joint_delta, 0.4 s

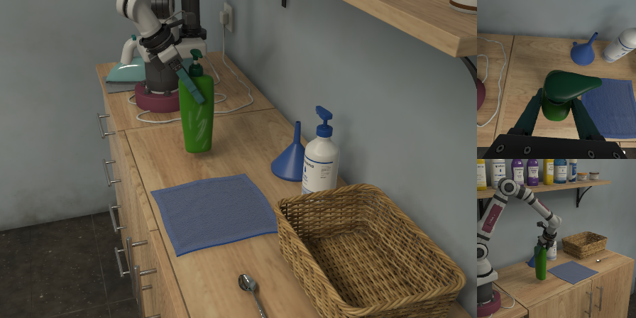R joints 19 23 112 15 70 33, 352 8 172, 3 51 -86, 100 -5 0, 48. Camera 1473 -279 678, -81 28 -51, 33 95 1

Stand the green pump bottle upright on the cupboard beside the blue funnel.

R354468549588410612493
